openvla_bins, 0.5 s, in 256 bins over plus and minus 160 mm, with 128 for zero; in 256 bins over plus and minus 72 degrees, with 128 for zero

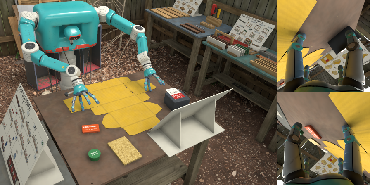R -299 77 1436, 36 93 -12, 83 -25 50, 126, tips 0 -74 122, 67 0 126, 0 74 122, -74 0 122. L 107 -38 1680, 35 93 -13, 83 -24 50, 126, tips 0 74 123, 65 0 126, 0 -74 122, -74 0 122. Base. Camera 1706, 9 -83 -55

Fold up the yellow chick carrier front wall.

99 102 162 128 128 128 255 128 128 128 133 128 124 128 128 128 128 128 128 99 101 163 128 128 128 255 128 128 128 134 128 124 128 128 128 128 128 128 128 128 128
